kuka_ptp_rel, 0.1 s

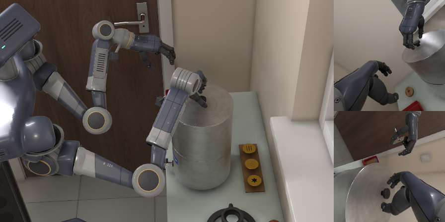R joints 26 80 -54 78 80 -78 -55, 600 -58 364, 48 -1 -88, 1 100 -1, 53, tips 15 14 124, 24 85 125, 6 79 125, -10 40 64, -21 39 58. L joints -43 63 52 117 -18 -100 -51, 531 148 374, 41 -5 -91, -85 33 -41, 59, tips 15 -10 124, 24 -83 125, 6 -84 125, -10 -40 66, -22 -39 60. Torso joints 554. Base. Camera 161 -1295 1569, 18 70 -69, 95 -30 -5

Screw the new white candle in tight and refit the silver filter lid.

R: PTP_REL {A1 0.54, A2 2.10, A3 -0.20, A4 0.95, A5 1.28, A6 -0.53, A7 1.37}
R: GRIP(50.5)
R: SET_ring({ring_x 0.0, ring_y 0.0, ring_z 1.1})
L: PTP_REL {A1 0.05, A2 0.14, A3 -0.12, A4 -0.03, A5 -0.11, A6 -0.11, A7 0.02}
L: GRIP(58.6)
SET_torso({t1 -0.8})
